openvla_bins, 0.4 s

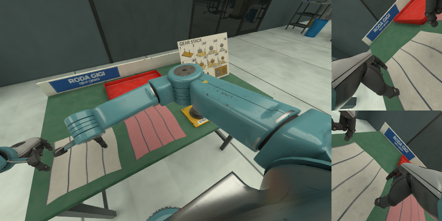R -258 111 498, 0 68 73, -48 -64 60, 44, tips 15 7 125, 15 88 126, 6 43 74. L -439 175 450, 0 68 73, 46 65 -61, 46, tips 16 -5 125, 16 -88 126, 6 -43 74. Base. Camera 522, 0 -68 -73

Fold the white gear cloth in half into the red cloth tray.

123 128 136 127 132 130 125 128 128 128 128 128 128 128 128 128 128 128 128 129 128 127 126 128 128 128 128 128 128 128 128 128 128 128 128
